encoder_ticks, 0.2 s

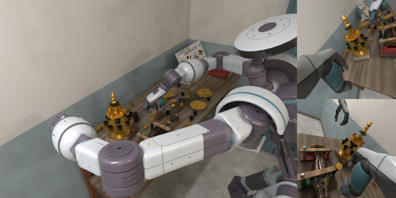R joints 99 37 -81 119 55 -64 39, 632 57 167, 1 1 -100, 70 71 1, 23, tips 24 28 133, 25 88 135, 9 54 93. L joints -42 111 54 84 129 -51 -53, 745 501 202, 0 0 -100, -64 76 0, 43, tips 21 -26 153, 30 -89 155, 5 -90 155. Torso joints 460. Base. Camera -60 870 983, 56 -62 -56, -77 -63 -7
3174,2470,1122,3400,2679,1316,2491,23,24,28,133,25,88,135,9,54,93,1567,3309,2667,2999,3518,1472,1449,43,21,-26,153,30,-89,155,5,-90,155,460,0,0,2048

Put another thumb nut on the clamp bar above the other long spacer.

3177,2542,1133,3415,2723,1340,2442,23,24,28,133,25,89,135,9,54,93,1564,3310,2667,2997,3519,1473,1447,43,21,-25,153,30,-89,155,5,-89,155,461,0,0,2048
